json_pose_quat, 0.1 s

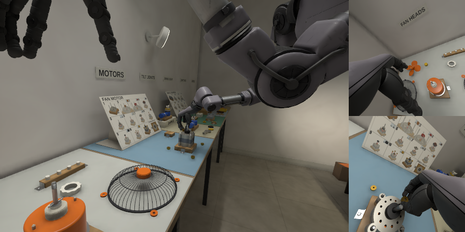R 363 -506 106, 1 1 -100, 73 -68 0, 12, tips 15 33 124, 22 61 125, 5 60 124, -12 42 57, -28 39 52. L 602 158 394, 0 0 -100, -100 0 0, 96, tips 15 12 123, 26 -105 124, 5 -106 125, -16 -106 122, -40 -102 103. Base. Camera 468 399 360, -5 -98 -20, -100 4 5
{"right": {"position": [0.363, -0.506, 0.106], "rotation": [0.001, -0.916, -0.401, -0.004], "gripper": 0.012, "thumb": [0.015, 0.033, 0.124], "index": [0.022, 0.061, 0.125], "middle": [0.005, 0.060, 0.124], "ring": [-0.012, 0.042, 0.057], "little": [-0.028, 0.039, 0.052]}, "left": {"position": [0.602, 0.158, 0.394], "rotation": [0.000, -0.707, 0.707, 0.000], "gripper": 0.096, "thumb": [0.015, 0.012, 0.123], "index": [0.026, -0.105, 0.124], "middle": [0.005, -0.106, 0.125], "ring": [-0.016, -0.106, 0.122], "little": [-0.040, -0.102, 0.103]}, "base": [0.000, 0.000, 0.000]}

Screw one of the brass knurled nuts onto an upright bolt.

{"right": {"position": [0.364, -0.507, 0.106], "rotation": [-0.001, -0.987, -0.159, 0.000], "gripper": 0.000, "thumb": [0.017, 0.047, 0.120], "index": [0.021, 0.053, 0.123], "middle": [0.005, 0.055, 0.123], "ring": [-0.012, 0.043, 0.056], "little": [-0.027, 0.040, 0.051]}, "left": {"position": [0.602, 0.157, 0.394]}}
